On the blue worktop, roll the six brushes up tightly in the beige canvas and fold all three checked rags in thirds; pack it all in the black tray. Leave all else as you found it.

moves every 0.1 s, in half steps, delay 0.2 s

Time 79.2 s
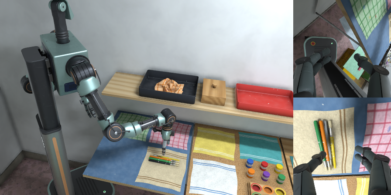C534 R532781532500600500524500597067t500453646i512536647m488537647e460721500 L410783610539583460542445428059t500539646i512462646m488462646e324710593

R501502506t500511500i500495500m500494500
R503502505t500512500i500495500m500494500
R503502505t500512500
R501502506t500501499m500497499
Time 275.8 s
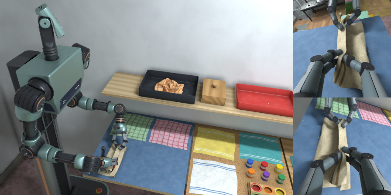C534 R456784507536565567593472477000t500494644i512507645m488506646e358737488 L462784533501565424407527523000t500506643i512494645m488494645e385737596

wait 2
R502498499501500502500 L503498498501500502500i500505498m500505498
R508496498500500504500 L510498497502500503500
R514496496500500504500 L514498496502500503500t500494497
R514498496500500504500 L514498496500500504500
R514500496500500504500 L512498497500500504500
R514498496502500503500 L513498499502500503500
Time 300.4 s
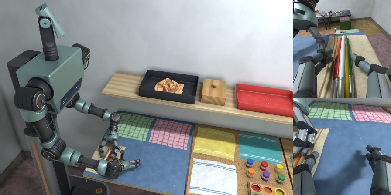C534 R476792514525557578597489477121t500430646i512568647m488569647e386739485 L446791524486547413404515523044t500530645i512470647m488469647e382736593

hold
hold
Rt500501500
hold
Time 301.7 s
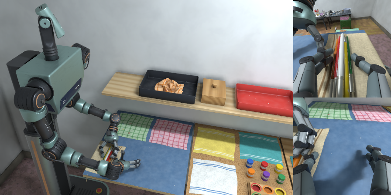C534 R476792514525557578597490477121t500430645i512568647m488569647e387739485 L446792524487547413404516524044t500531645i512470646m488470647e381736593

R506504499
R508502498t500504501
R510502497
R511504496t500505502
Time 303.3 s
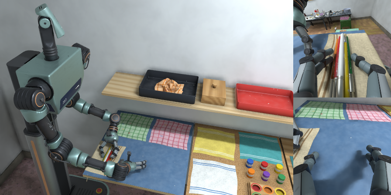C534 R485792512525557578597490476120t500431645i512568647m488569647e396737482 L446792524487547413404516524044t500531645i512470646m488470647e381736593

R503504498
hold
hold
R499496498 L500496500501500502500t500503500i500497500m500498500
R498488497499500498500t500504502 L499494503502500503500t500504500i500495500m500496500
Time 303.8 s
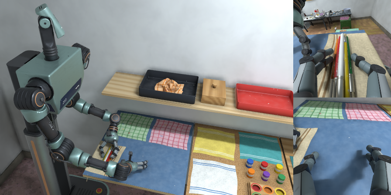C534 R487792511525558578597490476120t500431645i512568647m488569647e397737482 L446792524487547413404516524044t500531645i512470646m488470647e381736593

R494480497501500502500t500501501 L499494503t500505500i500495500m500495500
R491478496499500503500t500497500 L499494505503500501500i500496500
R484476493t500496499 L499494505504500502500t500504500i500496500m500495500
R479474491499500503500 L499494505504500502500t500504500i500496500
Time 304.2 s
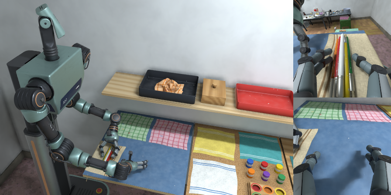C534 R486790511524558577597491476117t500434647i512568647m488569647e396737482 L446791525486548413404514524052t500535645i512466646m488466647e381736593

R469474490498500504500 L500496507505500501500t500505500i500495500m500495500
R462476490496500505500 L498496508505498501500
R456480491496500505500 L499496510505498501500t500505500i500495500m500495500
R453484490495500503500 L500496512507500500500
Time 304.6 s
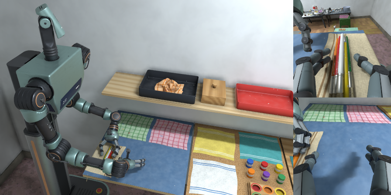C534 R481784509523560576597493476120t500431646i512568647m488569647e390739482 L446791526485551415404512524061t500540645i512462646m488462647e381736594

R452492493495500503500 L501496513507500500500t500506500i500494500m500494500
R450498497497500502500 L501496513507498500500t500503500i500496500m500496500
R446500499496500500500 L499498514509498499500t500506500i500494500m500494500
R442498499494500501500 L497496515509500499500t500503500i500496500m500496500
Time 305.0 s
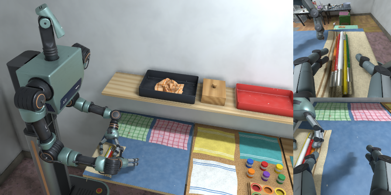C534 R471782507522564574597495476120t500431646i512568647m488569647e380740483 L446790529486555418403510524071t500545645i512457647m488457647e380736595

R438498501495500503500 L499496514509500499500t500506500i500494500m500494500
R441498502495500503500 L498498513509500499500t500503500i500496500m500497500
R448500502495500503500 L500498512509500499500t500506500i500494500m500494500
R454500504495500503500 L500498512509500499500t500503500i500497500m500497500
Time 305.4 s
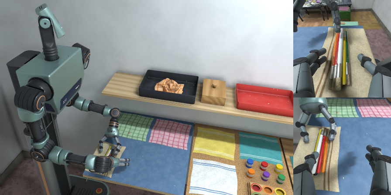C534 R458782507521567571597495476120t500431646i512568647m488569647e368739485 L446790532486561422403509524082t500550646i512451647m488451647e379735596

R457502506495500503500 L500498512509498499500t500507500i500493500m500493500
R461504509495500503500 L499498510509498499500t500502500i500498500m500498500
R464506509495498503500 L499498510509500499500t500508500i500492500m500492500
R466510508494500501500 L499498510509500499500t500502500i500498500m500498500
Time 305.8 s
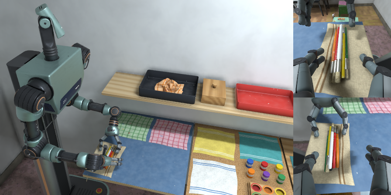C534 R449783507520571568597496476120t500431646i512568647m488569647e359738489 L446790534487566426403507523093t500556646i512445647m488446647e378735595

R467512507495500499500 L499498510509500499500t500510500i500491500m500491500
R472512507496500498500 L499500510509500499500t500502500i500498500m500498500
R480514505497500499500 L498500508508500498500t500509500i500491500m500491500
R488514503497500499500 L499500505508500498500t500502500i500498500m500497500
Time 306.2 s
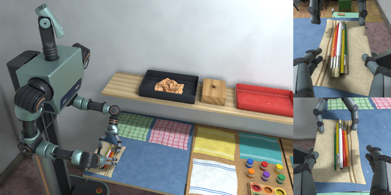C534 R441785509519573565597495476120t500431646i512568647m488569647e353735493 L447790537487571430403506524106t500563646i512439647m488439647e378735595

R494512501 L499500505t500506500i500494500m500494500
R496512500 L499502503503500501500
R498512501 L499504503
R498514501499500498500 L500504500
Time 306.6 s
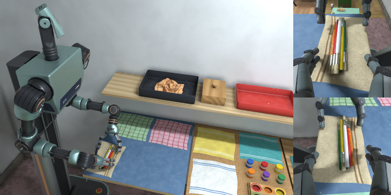C534 R439788510520574564597494476120t500431646i512568647m488569647e351735493 L446790538488574434403506524118t500568646i512433647m488433647e377735594

R498514501 L500506500
R498514501 L500508500
R500512500 L498510501
R499512498 L498510501501500497500
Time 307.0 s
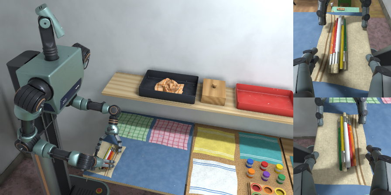C534 R439791510521574564597494476120t500431646i512568647m488569647e351735493 L446791538488574434403505524122t500570646i512431647m488431647e377735594

hold
R497508499t500501500 L498506501t500499500
hold
hold
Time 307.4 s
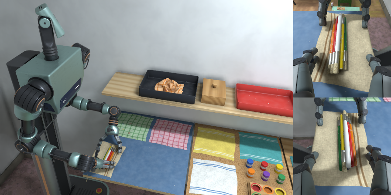C534 R439793510520574564597495476121t500430646i512568647m488569647e352735492 L446792538488574434403506524122t500571645i512431647m488431647e378735594

Lt500498500m500500499
Rm500499500
hold
Lt500498501
hold
Rt500502500
R500506500 L501504502t500497502
R502506499 L504504500m500500501
R505506497t500502501m500498501 L506504499t500497501
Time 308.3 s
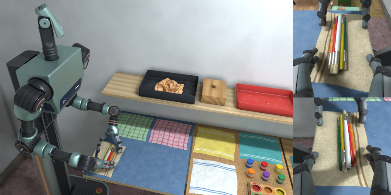C534 R439793510520574564597495476121t500430645i512568647m488569646e352735493 L446792538488574434403505524123t500571645i512431647m488431646e378735594

R510506497 L508504498t500496501
R511506496t500503502 L512504497
R513506495t500505502 L514504496t500495501
R516506495 L517504497
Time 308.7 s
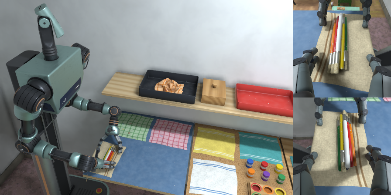C534 R440793510521574564597494476123t500428644i512568647m488567647e353735492 L447792538488574434403506524124t500572645i512431647m488431647e379735594

R518506494t500507502m500501499 L519504496t500494502
R519506493t500508502 L520504495
R522506494m500502499 L520504495t500494502
R522506494t500508503 L522506494
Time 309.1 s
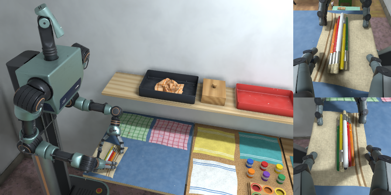C534 R443793509520574564597494476122t500428645i512568647m488567647e356736491 L450792537488574434403506524123t500571645i512431647m488432647e382736593

R524506493 L524504493t500494502
R526506492t500508502 L527504494t500493502m500499500
R528506493t500508502m500501500 L528506493m500499499
R530506492t500508502 L530506492m500499499
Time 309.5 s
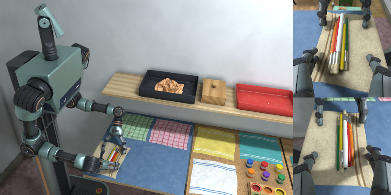C534 R447793508520574564597495476122t500429645i512568647m488568646e361738490 L455792536488574434403505524122t500571645i512431647m488431647e387738592

R532506491 L531506494
R532506491 L533506493
R533506493 L534504492
R527506494 L527504494
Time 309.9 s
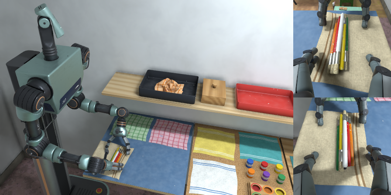C534 R453793506520574564597495476121t500430646i512568647m488569646e367739488 L461792535487574434403505524122t500570645i512431647m488431646e393739591

R516506495m500500501
L504504500t500494501
R502506499t500508502
Lt500494501
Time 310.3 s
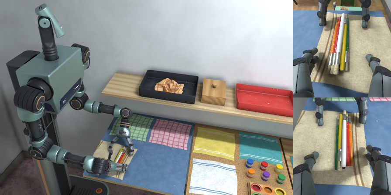C534 R457793505520574564597495476121t500430646i512568647m488569647e370739487 L465792534487574434403505524122t500570646i512431647m488431646e396739591

hold
hold
R502500499t500503501m500501500 L504498500t500496501m500502501
R502496499t500505501i500498501m500498501 L504494500t500494502i500503501m500505502
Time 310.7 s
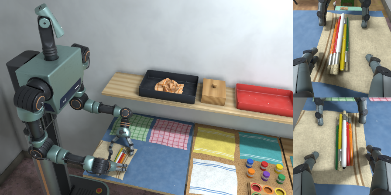C534 R457793505520574564597495476120t500431646i512568647m488569647e370739487 L465792534487574434403505524121t500569645i512431647m488431646e396739591

R503494501t500507501i500495501m500495501 L503492498t500493502i500505501m500507502
R501494502t500504501i500497501m500496501 Lt500497501i500504501m500504501
R499496503t500503501i500497501m500496501 L497496499t500497501i500503501m500503501
R499496503499500498500t500501500i500499500m500499500 L499498498499500498500t500499498i500504499m500503499
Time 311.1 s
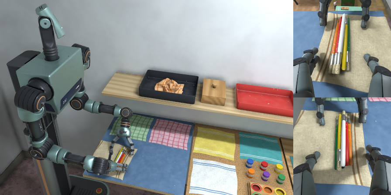C534 R458792505520574564597494476112t500437647i512566648m488566648e369739487 L466792533488574434403506524111t500563647i512434648m488436648e396739591

R499498503t500502498i500496498m500496498 L498498497t500495498i500508498m500508498
R499498503501500497500t500507498i500492498m500492498 L500498496499500498500t500493498i500508498m500508498
Rt500508499i500492499m500492499 Lt500496500i500499500m500499500
R498498501499500498500t500507500i500489500m500489500 L499498498i500501501m500501501
